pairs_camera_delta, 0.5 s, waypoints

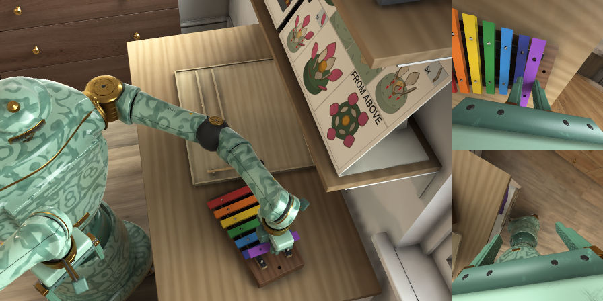R -313 264 937, 0 58 82, -61 65 -46, 110. L 119 247 1170, -1 57 82, 38 76 -53, 21. Base. Camera 1206, 0 -58 -82

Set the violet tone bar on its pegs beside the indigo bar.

R: position x=+0 y=+0 z=+0 rotation rx=+0.0 ry=+0.0 rz=+0.0 | L: position x=+4 y=+24 z=+7 rotation rx=-0.5 ry=-1.1 rz=-2.7 grip=-21 | base forward=+0 left=+0 turn_left=+0.0
